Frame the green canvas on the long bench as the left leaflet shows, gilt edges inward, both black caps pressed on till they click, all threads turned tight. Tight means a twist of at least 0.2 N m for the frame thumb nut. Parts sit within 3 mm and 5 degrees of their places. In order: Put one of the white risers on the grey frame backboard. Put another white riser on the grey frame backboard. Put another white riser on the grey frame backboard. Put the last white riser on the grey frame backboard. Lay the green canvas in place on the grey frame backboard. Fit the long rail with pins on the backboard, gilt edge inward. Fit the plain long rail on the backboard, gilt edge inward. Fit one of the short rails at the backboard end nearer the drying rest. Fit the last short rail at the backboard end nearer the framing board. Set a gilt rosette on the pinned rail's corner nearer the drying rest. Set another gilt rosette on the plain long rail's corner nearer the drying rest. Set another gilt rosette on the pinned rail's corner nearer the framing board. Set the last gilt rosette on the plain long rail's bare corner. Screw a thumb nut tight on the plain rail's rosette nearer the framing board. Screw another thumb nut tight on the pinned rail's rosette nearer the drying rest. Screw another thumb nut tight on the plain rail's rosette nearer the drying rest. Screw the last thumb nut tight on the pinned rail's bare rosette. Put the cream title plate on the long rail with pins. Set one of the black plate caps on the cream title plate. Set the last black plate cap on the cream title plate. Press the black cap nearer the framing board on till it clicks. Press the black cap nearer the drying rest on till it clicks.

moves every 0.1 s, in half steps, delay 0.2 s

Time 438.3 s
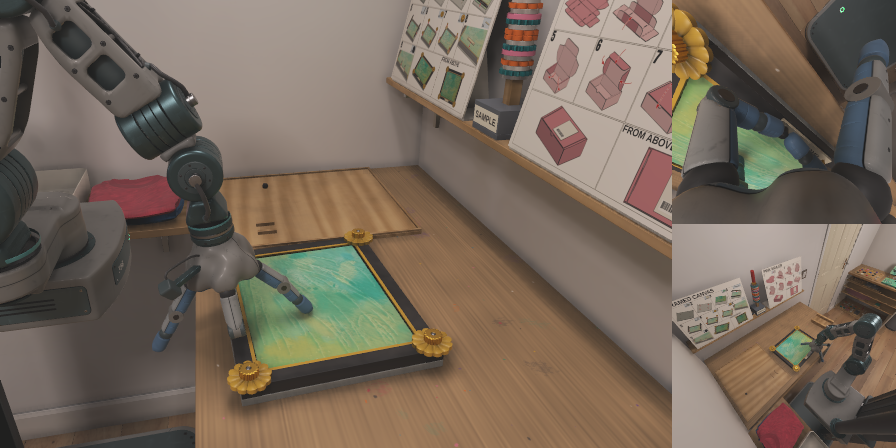C526 R465623414512599504471500596008t500487627i614500647m500514626r393500651e416500401

R500500500t500496500m500504500r497500498
Rt500494500i503500498m500506500r495500497
Ri505500496m500505501r491500494
Ri506500495r490500492
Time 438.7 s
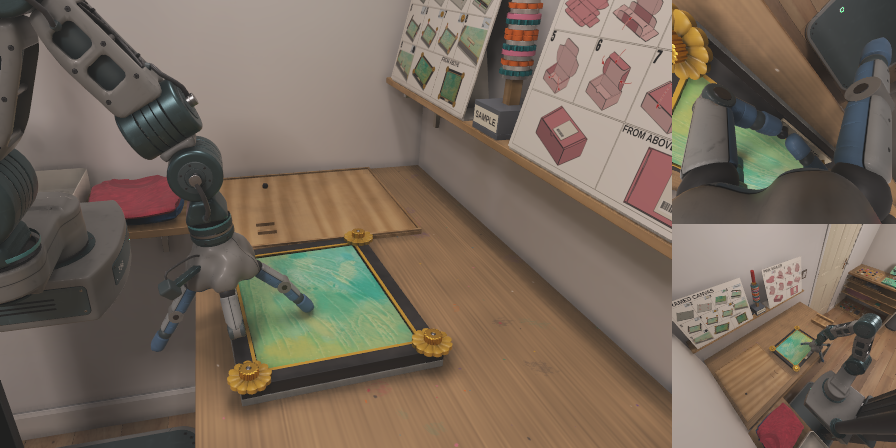C526 R465623414512599504470500596017t500482627i617500645m500518626r389500648e416500401

Rt500499501i505500495r492500493
R500490500r494500495
R500470500i502500498
R500452500r498500498
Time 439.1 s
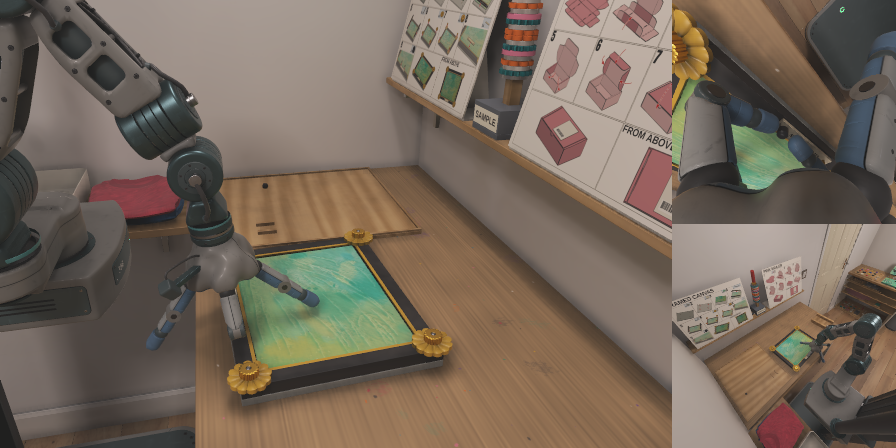C526 R465623414512599504471500596022t500479627i623500640m500520627r378500640e415500401

R500442500i501500499
R500446500r499500499
R500458500
R502474501
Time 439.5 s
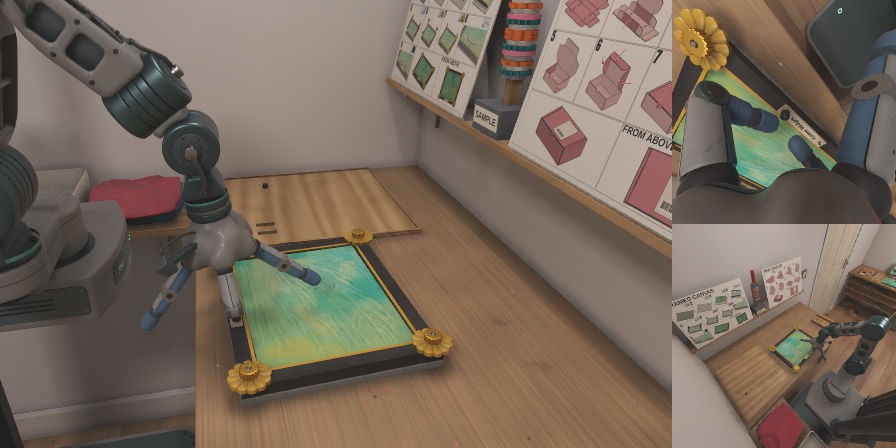C526 R465613414513599504471500596022t500479628i623500639m500520627r377500639e408498400

hold
hold
hold
hold
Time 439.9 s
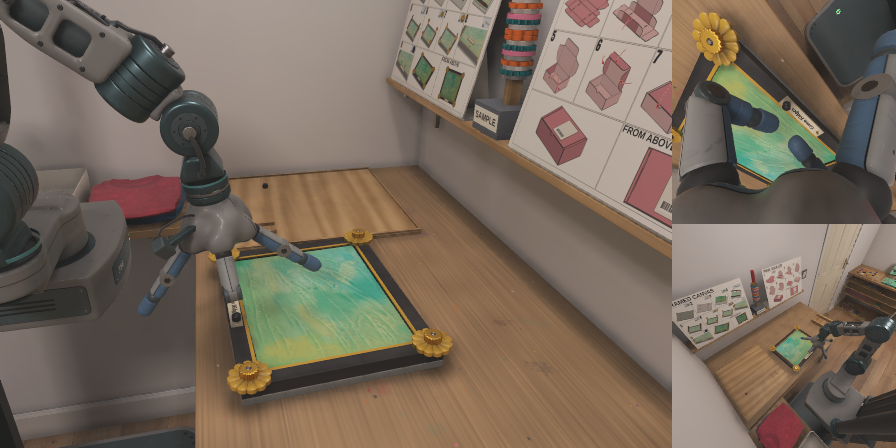C526 R465608414512599504471500596022t500479628i624500638m500520627r376500638e404497399

hold
Rt500498504i499500501m500502505r501500501
Rt500485519i492500507m500516520r508500507
Rt500462529i481500513m500543531r519500513
Rt500440524i474500516m500559525r526500516
Rt500448510i478500513m500552512r523500513
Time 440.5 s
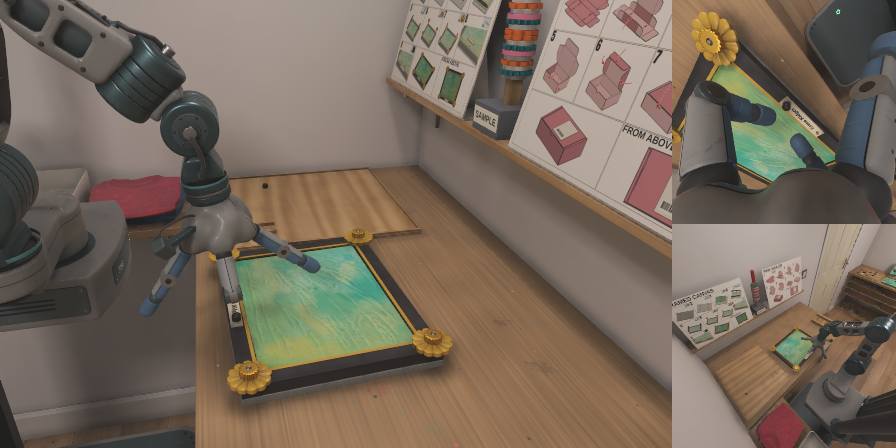C526 R465608414512599504470500596056t500462648i616500645m500537647r384500645e404497399

Ri486500507m500531501r514500507
Rt500487497m500518497
hold
hold
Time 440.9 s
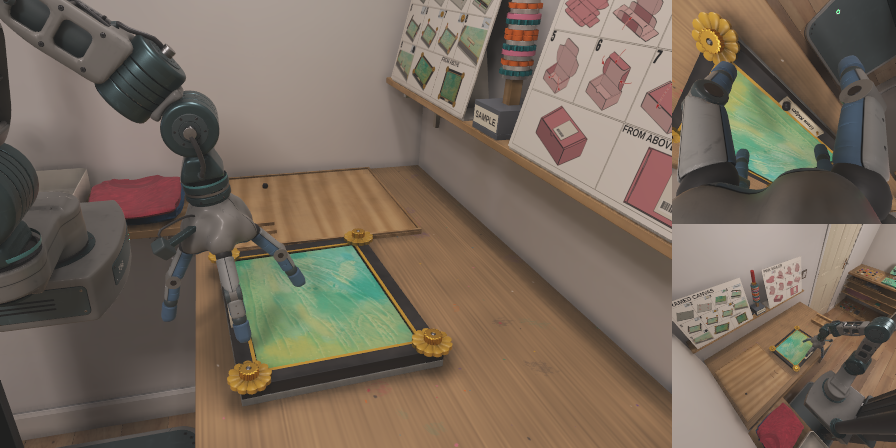C526 R465608414512599504471500596157t500411659i595500657m500586659r405500657e404497399

R497490521500504500500t500512500i488500500m500489499r512500500
R495482545500506500500m500489500
R494486577499508502500t500511499i490500499m500489499r511500499
R492496596498510503500t500511499i490500499m500490499r511500499
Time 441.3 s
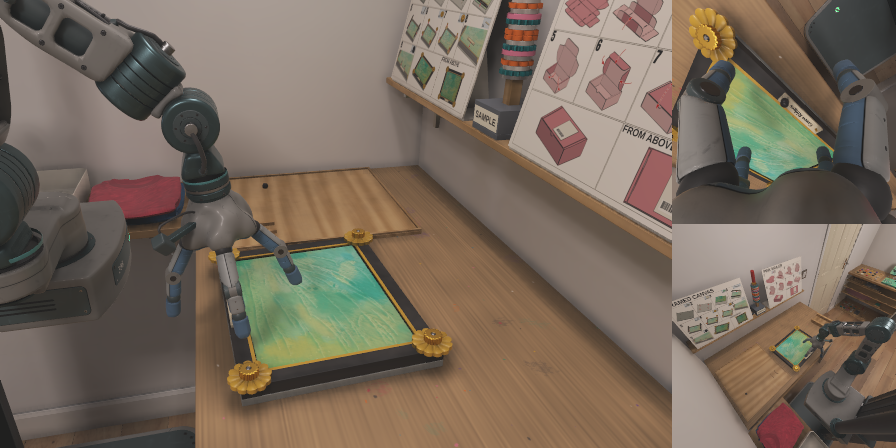C526 R465607417513599504472500596153t500415658i587500658m500587658r413500658e403497399

R491500610501512503500t500512500i489500500m500489500r512500500e532506534
R490500611501514503500t500513500i488500500m500488500r512500500e532508541
R487498610501512503500t500513500i488500500m500488500r513500500
R491500610501512503500t500512500i489500500m500488500r512500500
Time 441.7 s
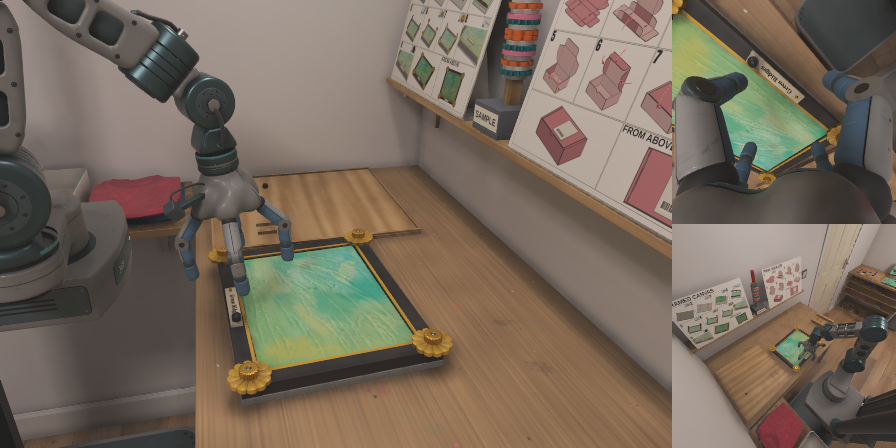C526 R463606437511599502480500598125t500430657i574500658m500573658r427500657e407497403

R493502611503512504500t500512500i488500500m500488500r512500500
R489500609503512504500t500512500i488500500m500488500r512500500
R491500610501512503500t500512500i488500500m500488500r512500500
R490500611501512503500t500512500i488500500m500488500r512500500
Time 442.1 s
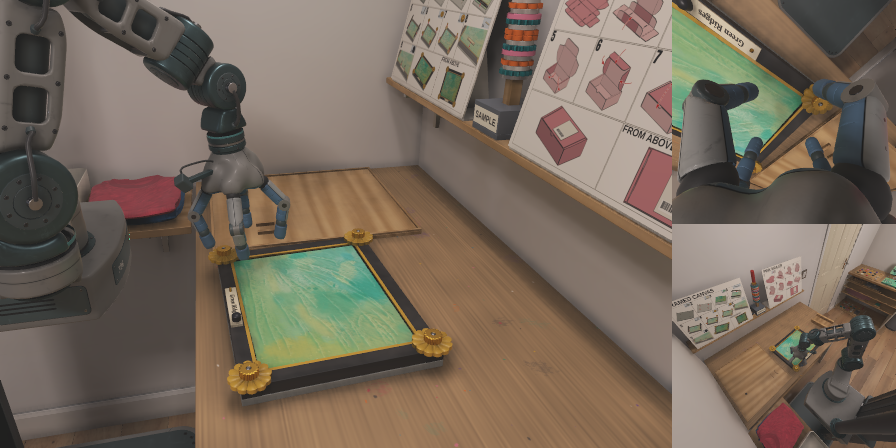C526 R461606460509600501489500599095t500446657i560500658m500559658r441500657e416498414

R490500611501512503500t500512500i488500500m500488500r512500500
R489500609501512503500t500512500i488500500m500488500r512500500e526524572
R490500607501512503500t500505500i487500500m500488500r512500500
R489500609501512503500t500505500i488500500m500489500r510500500
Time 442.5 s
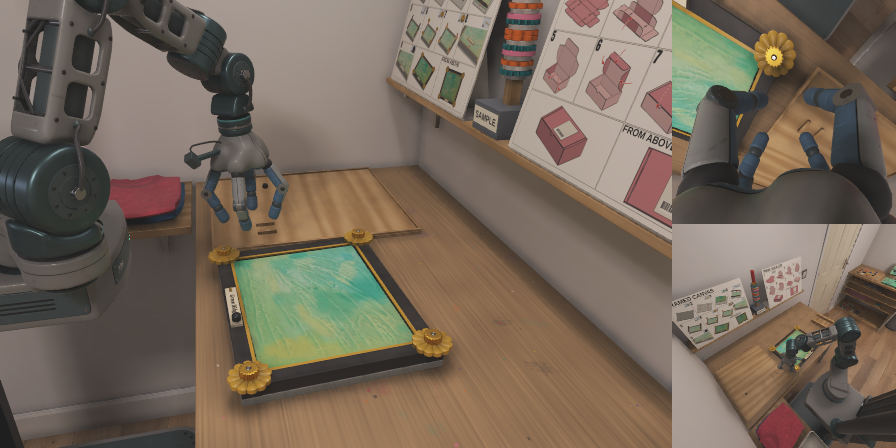C526 R460606483507600500498500600065t500461657i545500658m500545658r456500658e424501428

R493500611503512504500t500508498i488500497m500488497r511500497
R491500610503512504500t500502500i496500500m500496500r504500500
R489500609502514501500t500508497i487500495m500487495r513500495
R488500610502514501500t500498501i501500501m500502501r499500501
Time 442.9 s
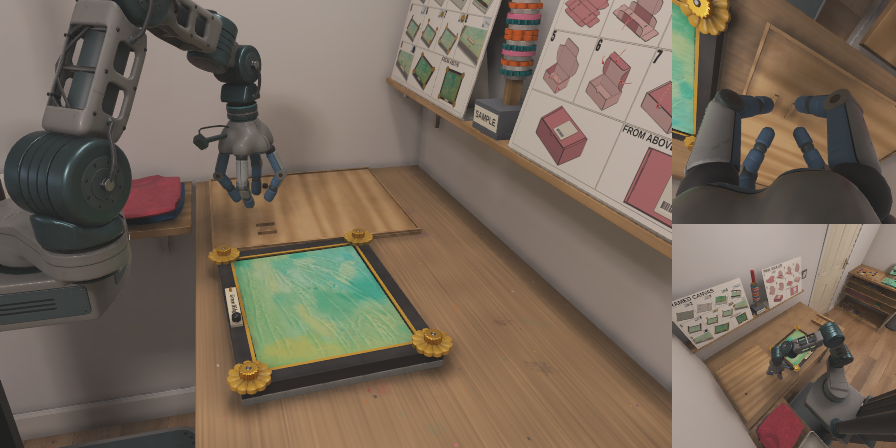C526 R458606509504600500509500600041t500470656i531500657m500530656r469500656e431508449

R490502611501512503500
R491500610501512503500e515540584
R491500610502512501500i503500501e511542586
R489500609502512501500e511546586
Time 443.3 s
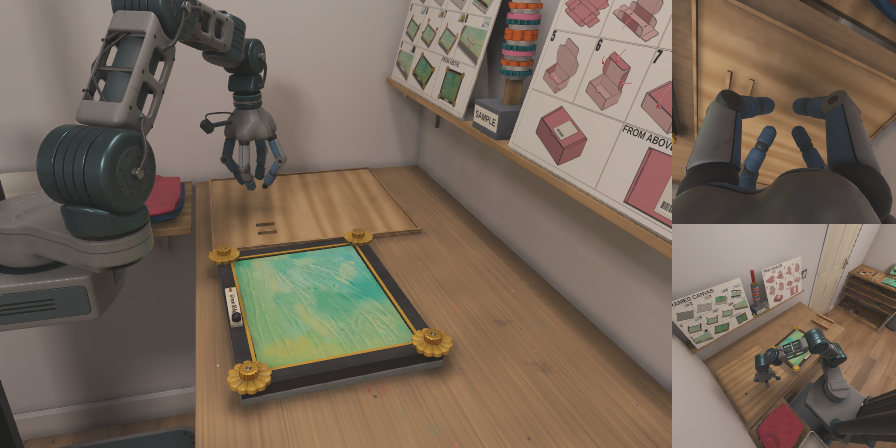C526 R456606532503600499518500598043t500469657i530500657m500531657r469500657e435516467

R489502609501512503500
R491506605501512503500
R492524587502510501500
R493542565502508501500
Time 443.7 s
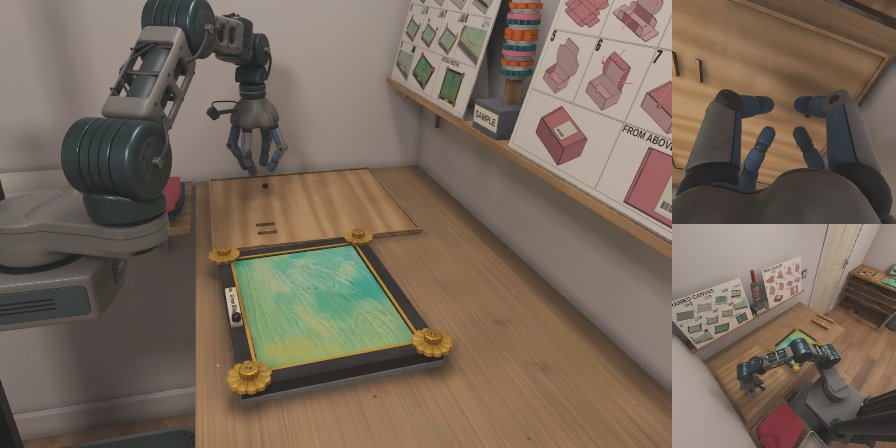C526 R454606554501600499527501596045t500468657i531500657m500532657r469500657e437525487

R497548535
R501544514
R502526501503500499500
hold
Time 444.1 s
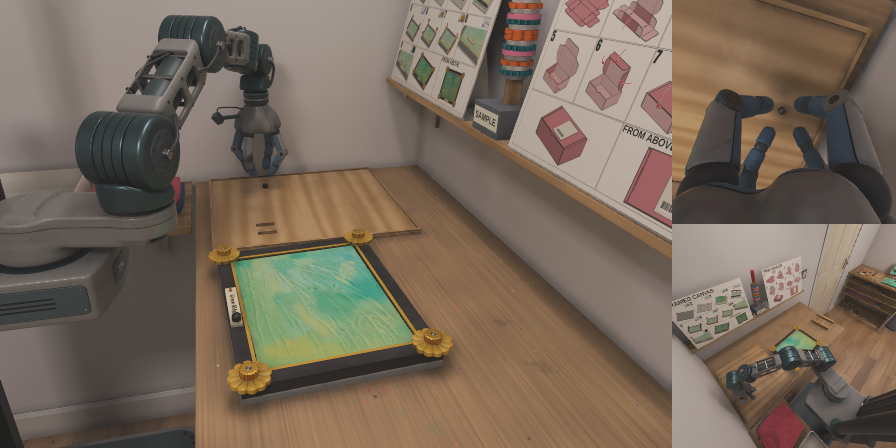C526 R453615564500600499530501595045t500468657i531500657m500532657r469500657e438532496

hold
hold
hold
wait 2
R501516503
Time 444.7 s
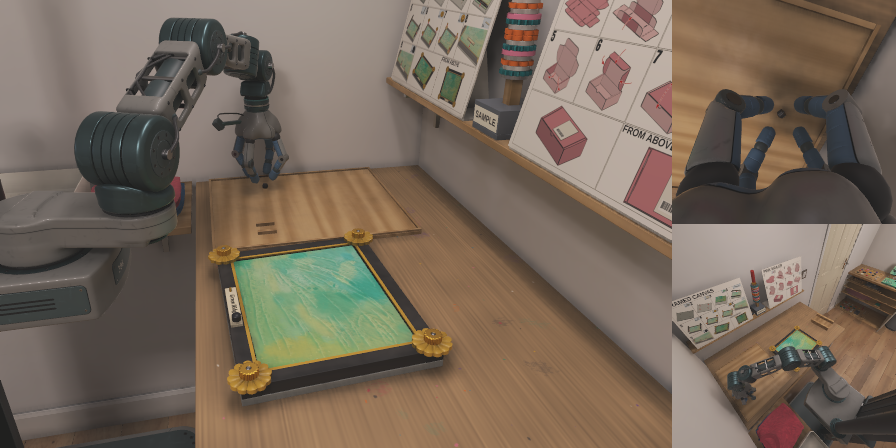C526 R453617564500600500530500595045t500468657i531500657m500532657r469500657e438532496

R502530505
R499534506
R496524503
R495512502
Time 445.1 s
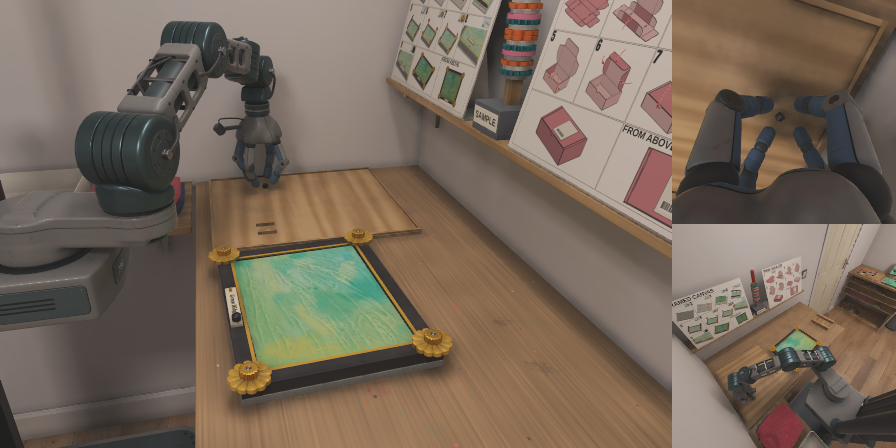C526 R453621564500600500530500595045t500468657i531500657m500532657r469500657e438534497

R493506501
R492500502
R492496502
R492496502
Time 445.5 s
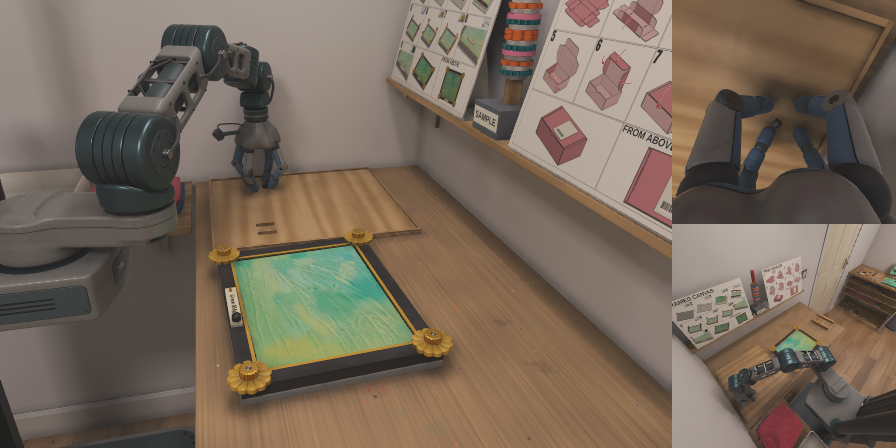C526 R452623565500600500530500595045t500468657i531500657m500532657r469500657e438535498

R493494501
R493494501
R492494502
R492496502
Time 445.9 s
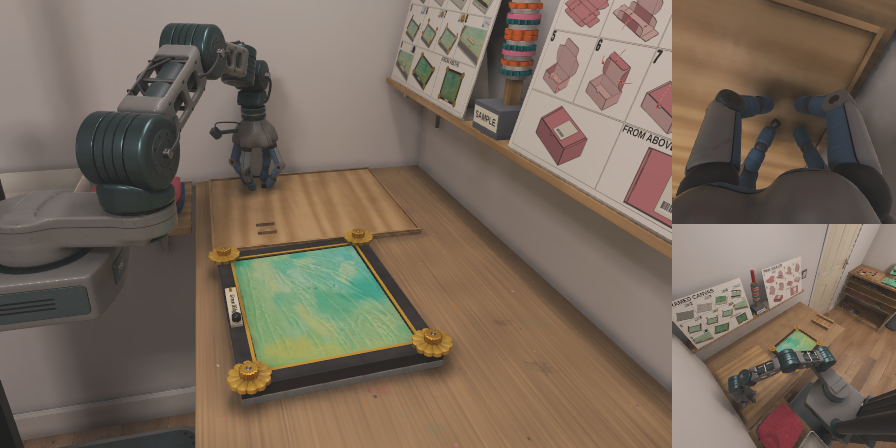C526 R451622565500600500530500595045t500468657i531500657m500532657r469500657e437535498

R494496503
R495490502
R497484501
R503478499
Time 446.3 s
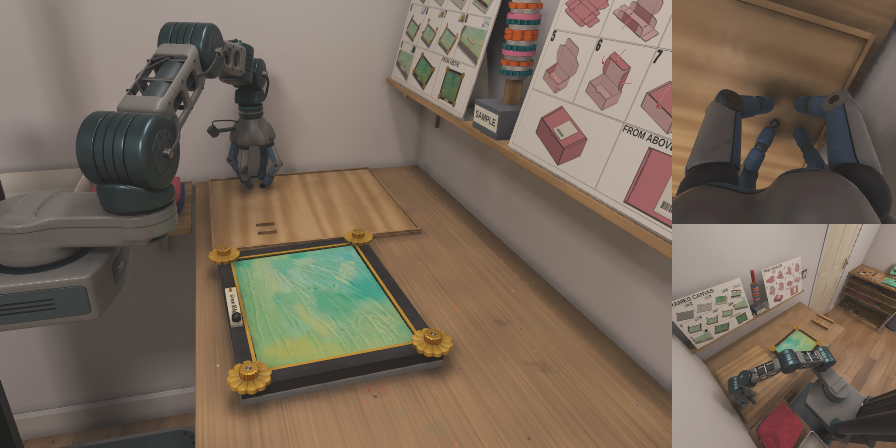C526 R449621566500600500530500595045t500468657i531500657m500532657r469500657e436534498

R509478496
R508484498
hold
hold
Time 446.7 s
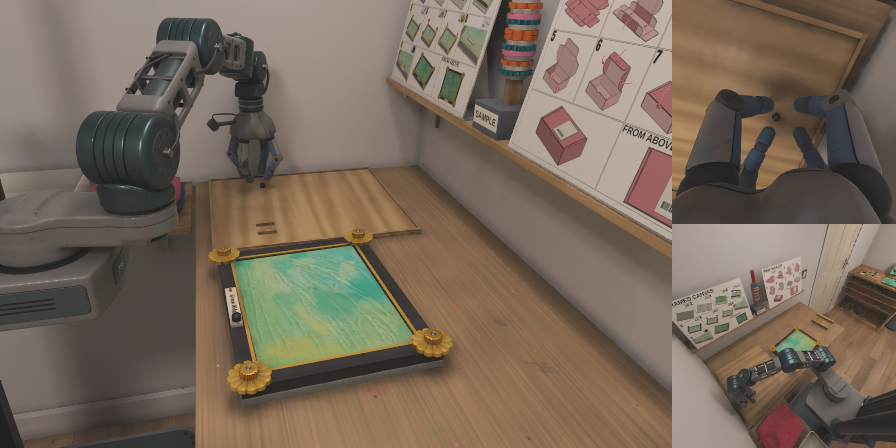C526 R450617565500600500530500595045t500468657i531500657m500532657r469500657e436532497

hold
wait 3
R515500494
R528502491e514510492
R539504488
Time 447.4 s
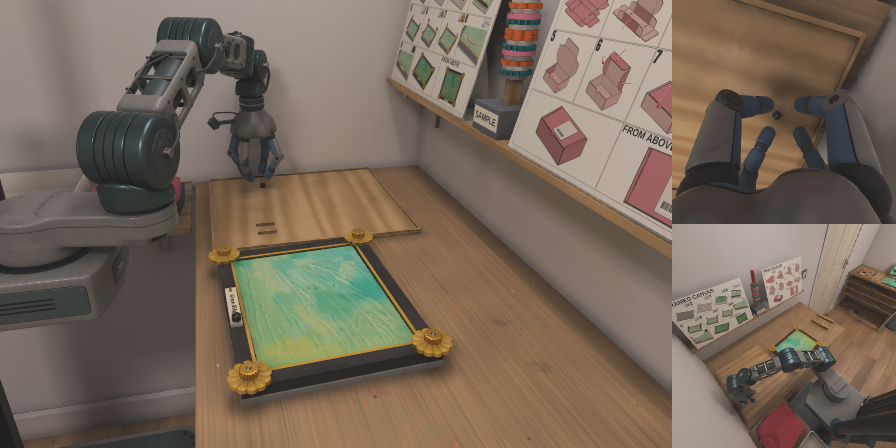C526 R450617565500600500530500595045t500468657i531500657m500532657r469500657e437532497

R536506488
R531508490
R525510491
R516510495
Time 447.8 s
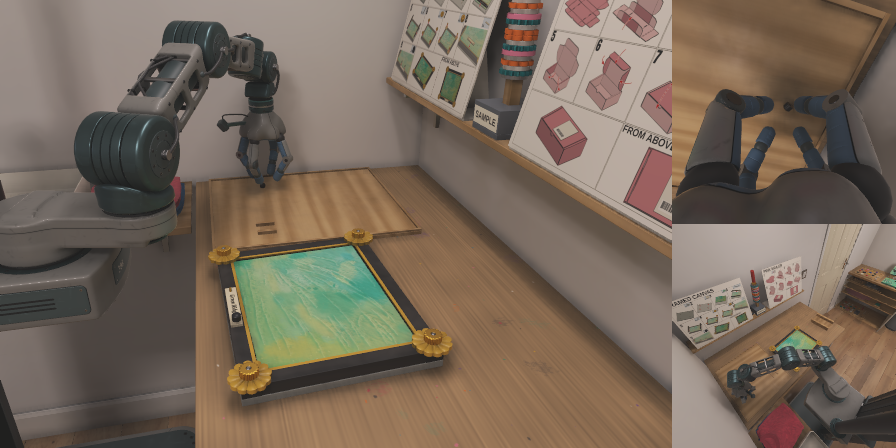C526 R458618563500600500530500595045t500468657i531500657m500532657r469500657e440534495

R508510498
R503508499
R501506498
R498504499
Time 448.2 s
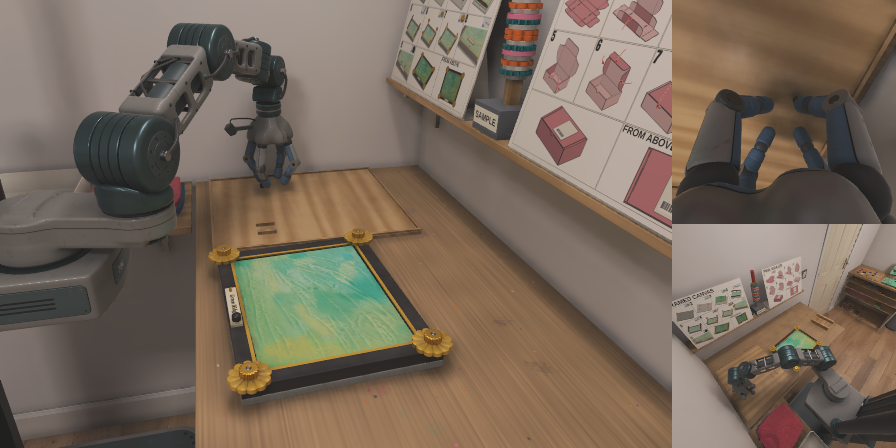C526 R461619562500600500530500595045t500468657i531500657m500532657r469500657e441535495

R497504501
R495504502
R493504501
R492504502i502500501
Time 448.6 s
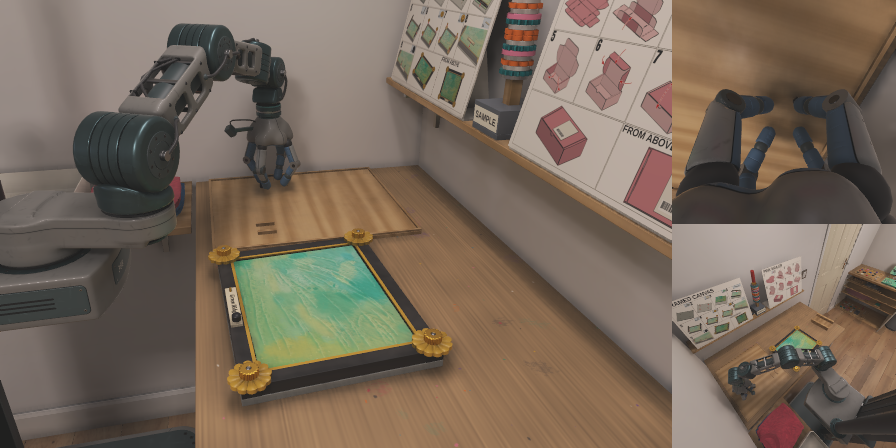C526 R460620562500600500530500595045t500468657i531500657m500532657r469500657e441535495

R492502502
R492502502
R492502502
R492502502
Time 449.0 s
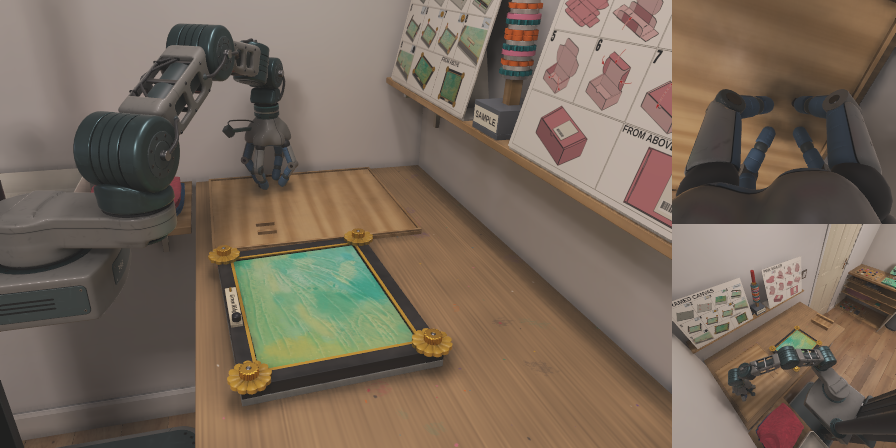C526 R459620563500600500530500595045t500468657i532500657m500532657r469500657e441535496

R492502502
R492500502
R490500501
R489498503
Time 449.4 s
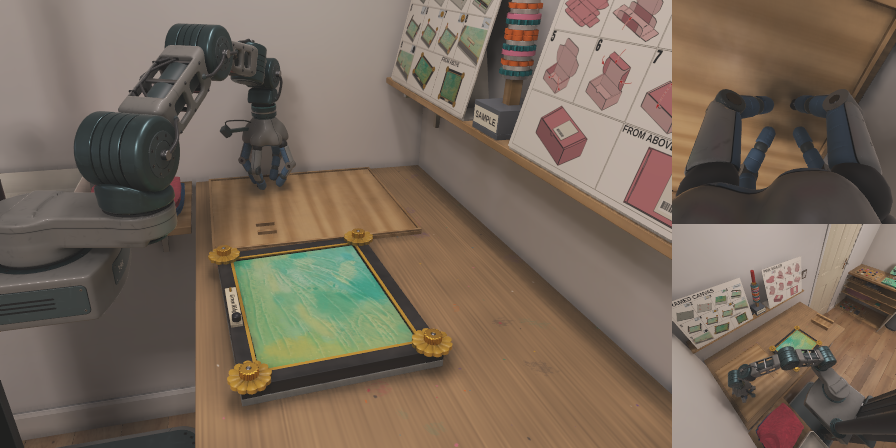C526 R457621563500600500530500595045t500468657i533500658m500532657r469500657e440535496

R489494503i499500499
R489488503
R489484503
R492482502
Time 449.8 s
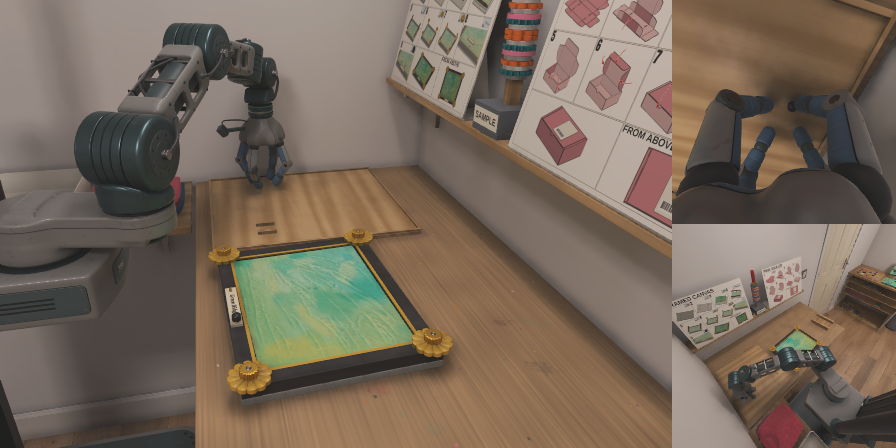C526 R455620564500600500530500595045t500468657i532500657m500532657r469500657e439534497

R494484503
R497490501
hold
hold
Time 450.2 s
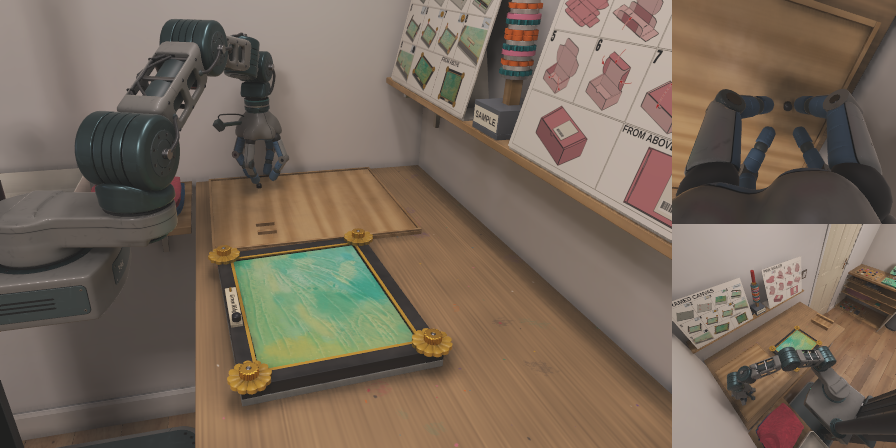C526 R453617564500600500530500595045t500468657i532500657m500532657r469500657e438533496

hold
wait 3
R497500501500508500500t500512500i489500500m500489500r511500500
R497500501500518500500
R497500501500522500500t500512500i489500500m500488500r512500500
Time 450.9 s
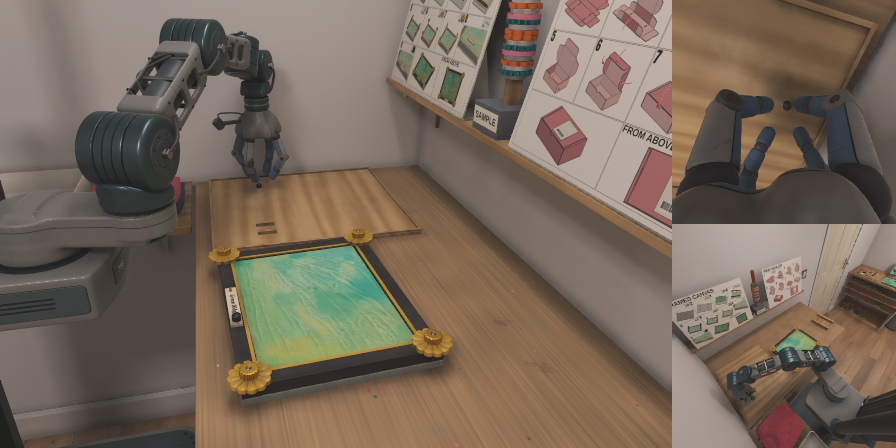C526 R453616564500600500531500595044t500469657i531500657m500532657r469500657e438533496

R498502499500522500500i489500500m500489500r511500500
R497502501500520500500t500505500i496500500m500495500r505500500
R497502501500520500500t500504500i495500500m500495500r505500500
R497500501502522501500t500503498i496500498m500495498r504500498
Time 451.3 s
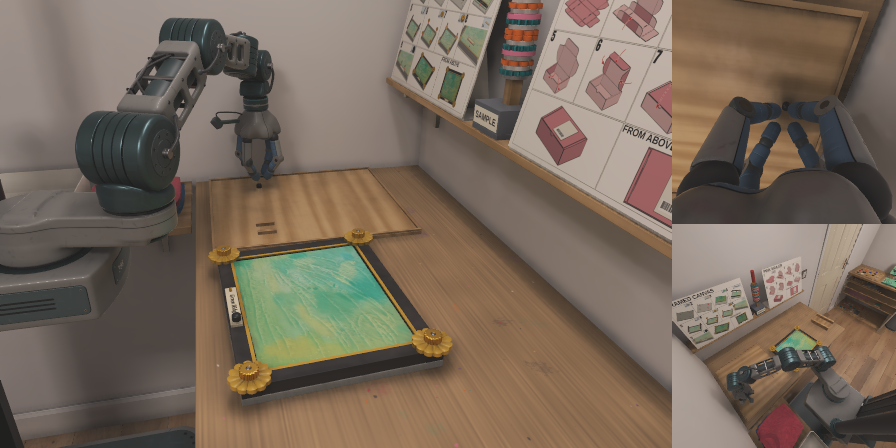C526 R453617564500600500545500589016t500483658i517500657m500517658r483500658e438532497

R497500501502522501500t500509495i487500493m500486493r513500493
R497500501500522500500t500503499i497500498m500496498r503500498
R497502501500520500500t500506498i492500496m500491496r509500496
R498502499500520500500t500500501i500500501m500499500r501500500
